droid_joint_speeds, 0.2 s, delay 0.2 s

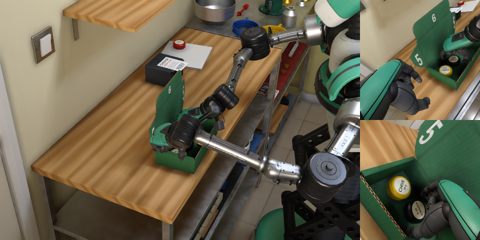R joints 79 5 -89 85 31 -85 75, 526 99 869, 8 -14 -99, 99 9 7, 50, tips 15 2 125, 15 91 126, 6 43 74, -10 40 64, -22 40 58. L joints 62 65 -44 85 107 -73 -27, 536 301 992, -13 -25 -96, -72 69 -8, 22, tips 15 -21 124, 15 -73 125, 7 -43 74, -10 -40 66, -22 -39 60. Torso joints 249. Base. Camera 407 1335 1863, 9 -80 -59, -99 -13 2

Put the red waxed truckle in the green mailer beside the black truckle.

[0.25, 0.22, 0.17, 0.40, 0.26, -0.28, -0.04, 0.48, 0.000, 0.000, 0.000, 0.000, 0.000, 0.000, 0.000, 0.000, 0.000, 0.000, 0.000, 0.005, 0.000, 0.000, 0.000, 0.01, -0.01, 0.00, 0.00, -0.01, 0.00, 0.01, 0.77, 0.000, 0.000, 0.000, 0.000, 0.000, 0.000, 0.000, 0.000, 0.000, 0.000, 0.000, 0.000, 0.000, 0.000, 0.000, -0.001, 0.000, 0.000, 0.00]
